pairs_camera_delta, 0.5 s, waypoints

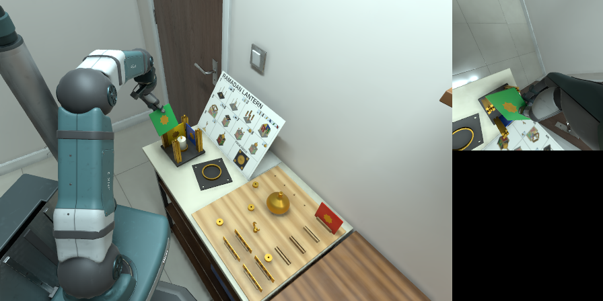R -248 -154 1042, 48 62 62, -68 -18 71, 0, tips 15 38 124, 24 51 125, 6 52 125. Base. Camera 943, 3 -68 -73

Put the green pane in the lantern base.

position x=+60 y=-6 z=+35 rotation rx=+2.2 ry=+5.5 rz=+8.0 grip=+1 thumb thumb_x=+0 thumb_y=+9 thumb_z=-3 index index_x=-1 index_y=-4 index_z=-2 middle middle_x=+0 middle_y=-4 middle_z=-2 | base forward=+0 left=+0 turn_left=+0.0
